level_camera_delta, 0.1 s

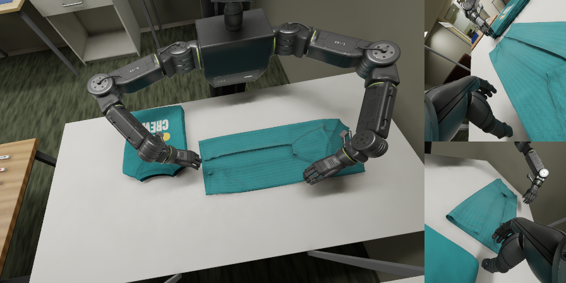R -150 733 277, 0 100 0, 100 0 5, 42, tips 13 12 105, 18 66 105, 3 66 105, -11 67 102, -23 68 92. L 331 728 215, 2 99 -14, 97 2 23, 68, tips 12 1 105, 18 -79 105, 3 -79 105, -11 -80 102, -23 -78 90. Base. Camera 815, -7 89 45, 100 8 0

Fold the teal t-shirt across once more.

R500501502500500500501t500500500m500500500r500500500l500500500 L482498498501500500499t500500500i500501500m500501500r500501500l500498499 B500500500
